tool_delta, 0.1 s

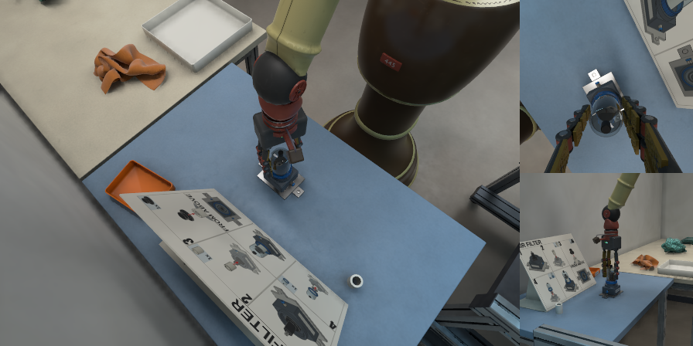R 8 620 319, 0 100 0, -94 0 -35, 56. Base. Camera 717, -6 90 42, 100 6 0

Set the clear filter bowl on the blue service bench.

R500500500500500557460 B500500500
